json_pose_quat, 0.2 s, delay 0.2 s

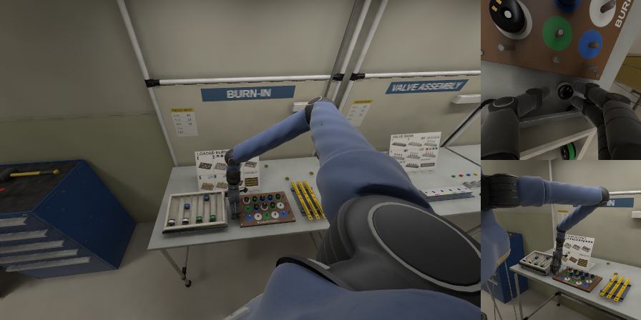R 584 -342 37, -19 17 -97, -92 32 24, 39, tips 0 -32 176, 15 30 178, -15 30 178. Base. Camera 125 -59 891, 62 -45 -64, -59 -81 0
{"arm": {"position": [0.584, -0.342, 0.037], "rotation": [0.030, 0.570, -0.811, -0.126], "gripper": 0.039, "thumb": [0.000, -0.032, 0.176], "index": [0.015, 0.030, 0.178], "middle": [-0.015, 0.030, 0.178]}, "base": [0.000, 0.000, 0.000]}

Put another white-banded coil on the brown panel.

{"arm": {"position": [0.583, -0.334, 0.028], "rotation": [0.002, 0.576, -0.817, -0.004], "gripper": 0.044, "thumb": [0.000, -0.034, 0.176], "index": [0.015, 0.033, 0.178], "middle": [-0.015, 0.033, 0.178]}}
